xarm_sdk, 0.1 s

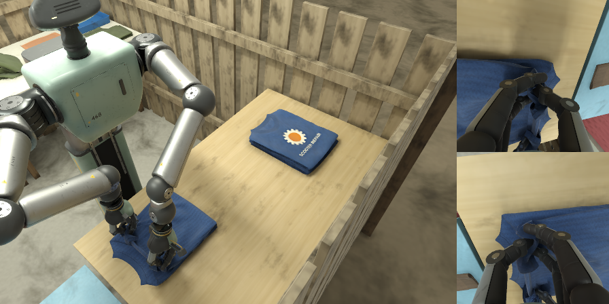R 303 -179 53, -1 0 -100, 0 100 0, 3, tips 0 -7 142, 23 -6 142, 0 13 147, -23 -1 146. L 491 -181 54, 0 -25 -97, -1 -97 25, 3, tips 0 7 143, 23 13 139, 0 -14 147, -23 -2 145. Base. Camera 975 -385 1056, -45 52 -72, 77 64 -2
right.set_servo_cartesian([303.5, -178.9, 53.2, -179.8, -0.4, -180.0])
right.set_gripper_position(18)
right.move_thumb(0.0, -7.0, 142.2)
right.move_index(23.0, -5.6, 142.0)
right.move_middle(0.0, 13.4, 146.8)
right.move_ring(-23.0, -1.2, 145.5)
left.set_servo_cartesian([491.4, -181.1, 54.0, 165.5, -0.4, -0.3])
left.set_gripper_position(21)
left.move_thumb(0.0, 7.3, 142.8)
left.move_index(23.0, 12.9, 139.2)
left.move_middle(0.0, -13.5, 146.7)
left.move_ring(-23.0, -2.3, 145.4)
base.move(0.0, 0.0, 0.0)

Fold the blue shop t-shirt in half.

right.set_servo_cartesian([303.3, -179.5, 53.2, -179.8, -0.4, -180.0])
right.set_gripper_position(0)
right.move_thumb(0.0, 15.7, 127.6)
right.move_index(23.0, -10.5, 139.3)
right.move_middle(0.0, -4.2, 139.5)
right.move_ring(-23.0, -14.9, 137.6)
left.set_servo_cartesian([491.9, -181.2, 53.7, 165.3, -0.5, -0.2])
left.set_gripper_position(1)
left.move_thumb(0.0, -16.9, 126.7)
left.move_index(23.0, 13.6, 139.0)
left.move_middle(0.0, 5.0, 139.2)
left.move_ring(-23.0, 11.6, 138.0)
base.move(0.0, 0.1, 0.0)
